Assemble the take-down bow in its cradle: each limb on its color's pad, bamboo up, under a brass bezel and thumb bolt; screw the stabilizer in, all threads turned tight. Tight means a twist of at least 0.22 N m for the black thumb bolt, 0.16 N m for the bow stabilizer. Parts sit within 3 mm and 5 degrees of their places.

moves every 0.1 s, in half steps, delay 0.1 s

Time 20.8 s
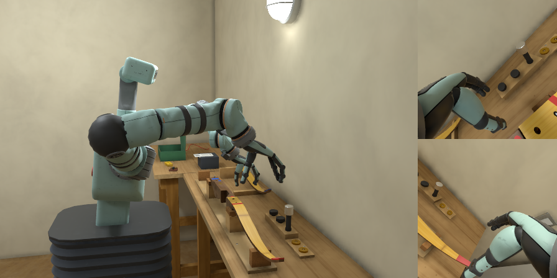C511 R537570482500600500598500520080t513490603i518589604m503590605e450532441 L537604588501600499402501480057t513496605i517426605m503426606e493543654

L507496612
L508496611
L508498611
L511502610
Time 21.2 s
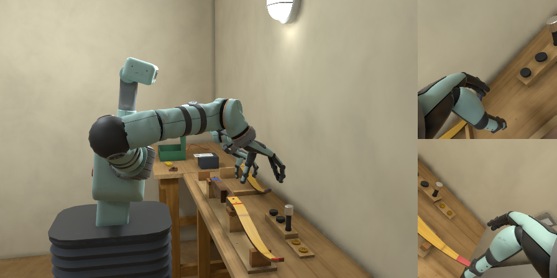C511 R537570482500600500598500520080t513490603i518589604m503590605e450533441 L539604612501600499402500480057t513496605i517426605m503426606e482545673

L511504608
L515508609
L515510609
L517510610
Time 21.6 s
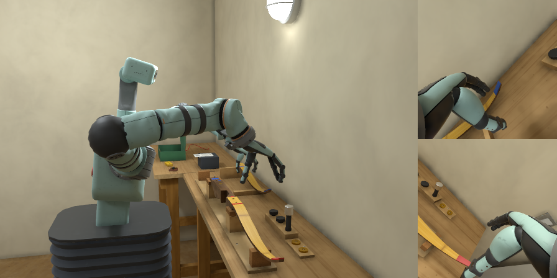C511 R537570482500600500598500520080t513490603i518589604m503590605e450533441 L542606636500600500402500480057t513496605i517426605m503426606e469548686

L518508608
L516508607
L516510607
L516510607
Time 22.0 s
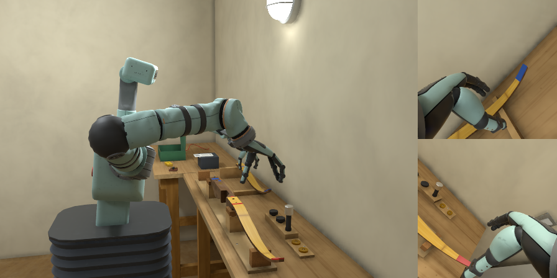C511 R537570482500600500598500520080t513490603i518589604m503590605e450533441 L547608660500600500402500480057t513496605i517426605m503426606e459551692

L516510605e489506506
L515518605
L512526599
L510536588
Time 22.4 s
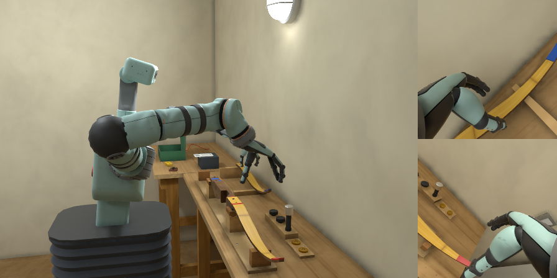C511 R537570482500600500598500520080t513490603i518589604m503590605e451534441 L550612683500600499402500480057t513496605i517426605m503426606e456553694

L507540574
L504532551
L499520530
L499508513
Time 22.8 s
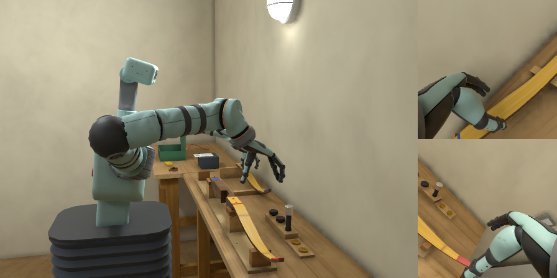C511 R537570483500600500598500520080t513490603i518589604m503590605e450533441 L552620700500600499402500480057t513496605i517426605m503426606e457559694

hold
hold
hold
hold
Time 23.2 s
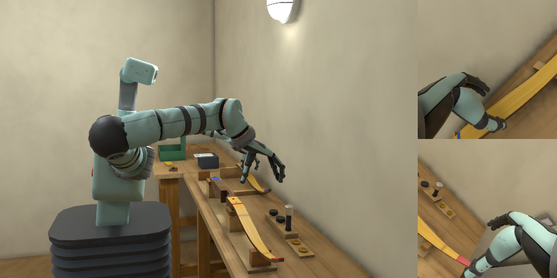C511 R537570482500600500598500520080t513490603i518589604m503590605e450533441 L553622701501600500402501480057t513496605i517426605m503426606e458560694

hold
hold
L497498497
hold
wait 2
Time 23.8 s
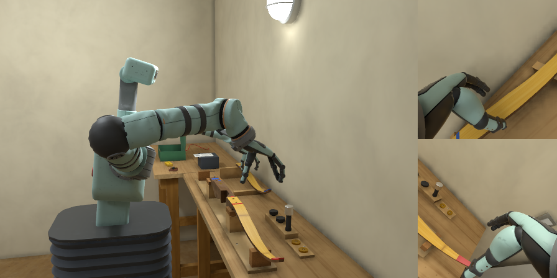C511 R537570483500600500598500520080t513490603i518589604m503590605e450533441 L553622701501600500402501480057t513496605i517426605m503426606e458560694

L500504500
L500514500
L500526500502500501500
L500534500
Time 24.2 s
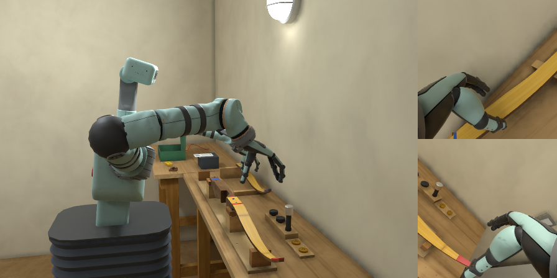C511 R537570482500600500598500520080t513490603i518589604m503590605e450533441 L553624701500600500402500480057t513496605i517426605m503426606e458561694

L500534500
L500530500500500500500
L498518499
L498508499
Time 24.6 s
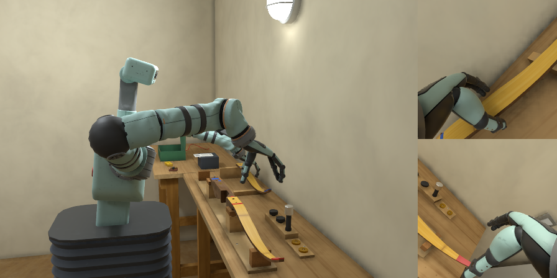C511 R537570483500600500598500520080t513490603i518589604m503590605e450533441 L553632701500600500402500480057t513496605i517426605m503426606e460565693

L498502499
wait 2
Lt500497500i500503500m500503500
Lt500495500i500505500m500505500
Lt500495500m500505500
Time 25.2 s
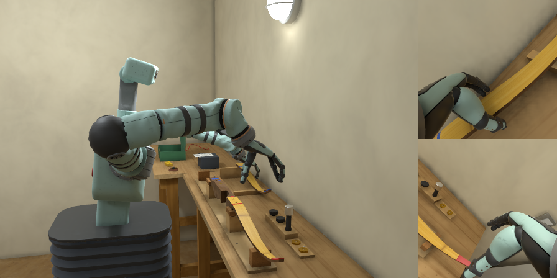C511 R537570483500600500598500520080t513490603i518589604m503590605e450533441 L553633701500600500402500480056t513495605i517426605m503426606e460566693

Lt500495500i500505500m500505500
Lt500496500i500505500m500505500
Lt500496500i500505500m500505500
Lt500496500i500505500m500506500
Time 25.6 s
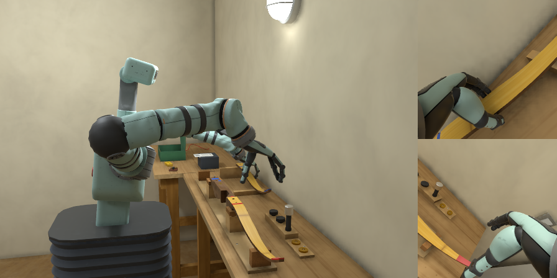C511 R537570483500600500598500520080t513490603i518589604m503590605e450533441 L553633701500600500402500480043t513489605i517434605m503434606e460566693

Lt500496500i500505500m500506500
Lt500496500i500505500m500506500
Lt500501500i501505500m500500499
Lt500496499i500502499m500502499
